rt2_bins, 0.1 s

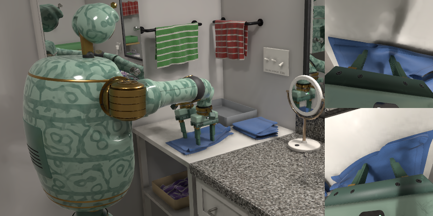R 568 33 880, 0 1 -100, -100 9 0, 62. L 578 136 879, -3 -25 -97, 100 -10 0, 62. Base. Camera -472 -1223 1508, 53 80 -28, 82 -57 -7

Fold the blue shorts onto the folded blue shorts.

0 128 128 128 128 128 128 111 127 128 128 128 128 128 110 128 128 128
